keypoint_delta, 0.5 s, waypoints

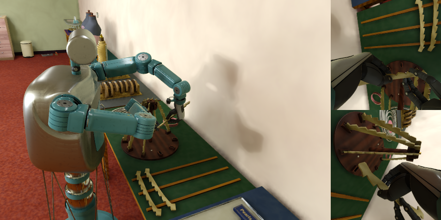R -19 712 1234, 70 70 -9, -3 16 99, 22, tips 16 27 124, 21 63 125, 4 65 125. L 48 661 1244, -61 67 42, -68 -72 15, 3, tips 15 -38 125, 21 -56 126, 4 -56 126. Base. Camera 950, 2 44 90, 100 -4 0

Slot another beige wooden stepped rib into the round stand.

R487487501501498482499504519t500490500i500512500m500511500 L500500500503503499497497501t500496498i500502499m500502499 B500500500
